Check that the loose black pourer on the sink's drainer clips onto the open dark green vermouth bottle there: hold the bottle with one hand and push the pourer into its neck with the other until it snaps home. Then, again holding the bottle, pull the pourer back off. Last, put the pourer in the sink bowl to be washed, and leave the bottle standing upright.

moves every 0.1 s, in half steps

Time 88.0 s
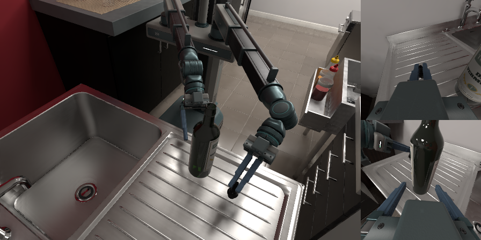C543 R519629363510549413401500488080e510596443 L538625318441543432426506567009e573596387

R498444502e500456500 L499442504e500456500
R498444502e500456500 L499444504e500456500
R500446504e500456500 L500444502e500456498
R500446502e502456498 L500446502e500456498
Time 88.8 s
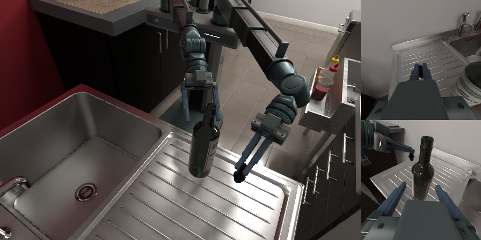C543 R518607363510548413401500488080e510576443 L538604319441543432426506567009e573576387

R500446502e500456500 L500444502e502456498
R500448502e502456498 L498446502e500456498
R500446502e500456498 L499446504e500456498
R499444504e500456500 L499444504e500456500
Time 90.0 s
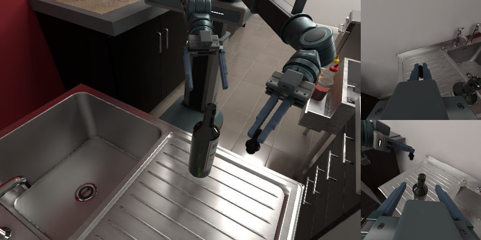C543 R518579363510550414401500488080e510548443 L538576318441544432426506568009e573548387

hold
hold
L500494504
R499494504
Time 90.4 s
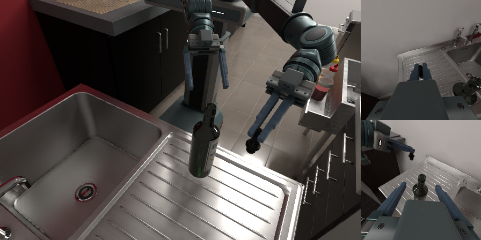C543 R519579363510550414401500488080e510547443 L538576318441544432426506568009e573547387

hold
R500502498504498500494 L491488509498502502500
R502516488512494500500 L477474523493508507500
R503530477519488504486 L463462539489516509500
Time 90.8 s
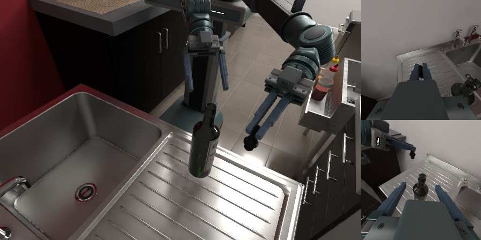C543 R519581362512553416401500486080e509547440 L536574320439541433428505569009e572547388

R502538471523486505500 L454460554487520512500
R500540470525484505478 L454466566491522511500
R497538472523486505500 L457480576495524507500
R495530474521488505495 L461490577498524502500
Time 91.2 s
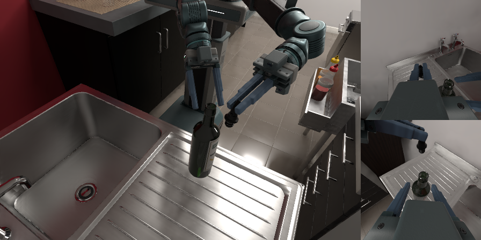C543 R519590355518567428403500475058e506547426 L527569333426533441439506579009e571547396

R500518472515492504500 L464494581498526500500
R504506471506496501500 L468494579500524500500
R506500481502498500500 L477496561500518500500
R505496489 L485494540500510500500
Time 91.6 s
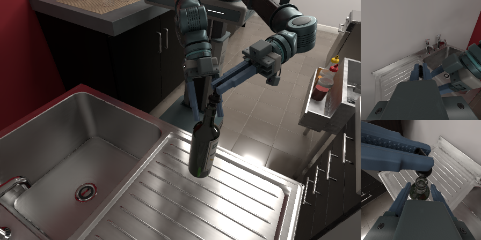C543 R520593349520572434404500471053e506547416 L520568348418533453453506588009e570547403

L492494519
L497494508500502500500
R498494502500500500460
R500494502500500500460
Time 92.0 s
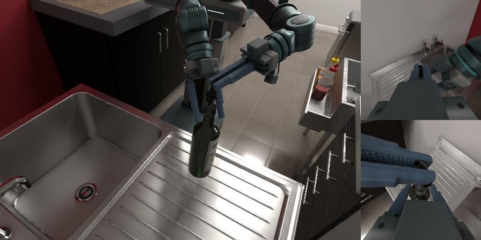C543 R520593348520572434404500471053e506547415 L519568350417532455455506589009e570547404

R500494502500500500460
hold
R499494504500500500460
R499494504500500500468
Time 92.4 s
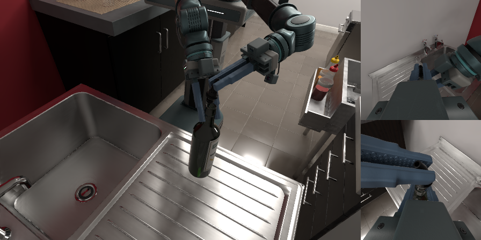C543 R520593348520572434404500471030e506547415 L519568350417532455454506589009e570547404

hold
hold
hold
hold
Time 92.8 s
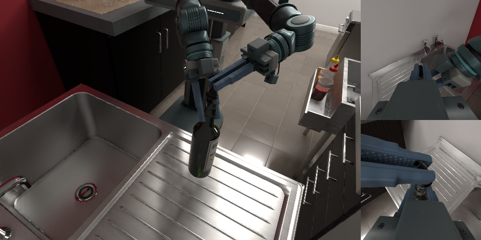C543 R520593348520572434404500471030e506547415 L520568350417532455454506589009e570547404

hold
hold
L498496502
L502500502502500498500
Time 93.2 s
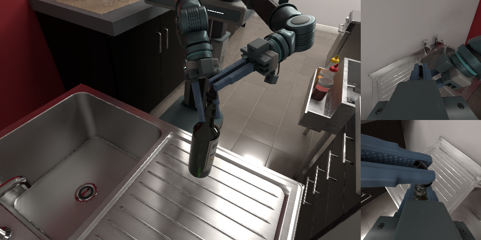C543 R520593348520572434404500471030e506547416 L520568350417532455454506589009e570547404

L504504501501500496500
L504504501501500496500
L500504502501500496500
L498506502503500494500
